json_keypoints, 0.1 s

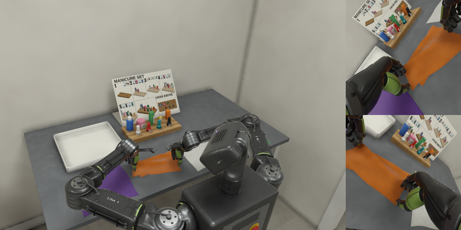R 476 -96 47, -1 0 -100, 99 -16 -1, 37, tips 15 21 124, 21 73 125, 4 72 125, -13 73 122, -27 75 109. L 541 107 49, 2 0 -100, -89 45 -1, 32, tips 15 -23 124, 21 -71 125, 4 -70 125, -13 -71 122, -28 -73 109. Base. Camera -419 518 967, 72 -46 -51, -52 -86 5
{"right": {"points": [477.4, -96.5, 166.9, 448.1, -91.9, 47.3, 503.9, -100.7, 46.6], "thumb": [15.4, 21.1, 124.4], "index": [21.3, 72.7, 125.3], "middle": [4.0, 72.5, 125.2], "ring": [-12.8, 72.8, 121.7], "little": [-27.2, 74.7, 109.4]}, "left": {"points": [539.2, 107.2, 168.7, 517.9, 118.8, 48.3, 564.4, 95.5, 49.1], "thumb": [15.1, -23.2, 124.4], "index": [21.0, -70.5, 125.2], "middle": [3.8, -70.0, 125.5], "ring": [-12.5, -71.0, 121.8], "little": [-27.7, -72.8, 109.1]}, "base": [0.0, 0.0, 0.000]}

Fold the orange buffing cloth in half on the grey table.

{"right": {"points": [479.8, -96.8, 150.9, 451.1, -91.6, 31.1, 506.5, -103.4, 30.7], "thumb": [15.3, 21.2, 124.4], "index": [21.3, 72.7, 125.4], "middle": [4.0, 72.7, 125.2], "ring": [-12.9, 72.9, 121.6], "little": [-27.1, 74.8, 109.3]}, "left": {"points": [537.3, 108.9, 152.4, 519.0, 118.9, 31.4, 566.0, 95.4, 33.8], "thumb": [15.2, -23.3, 124.4], "index": [20.9, -71.3, 125.7], "middle": [3.7, -69.9, 125.0], "ring": [-12.4, -71.0, 122.0], "little": [-27.6, -72.9, 109.0]}, "base": [-0.1, 0.0, 0.000]}
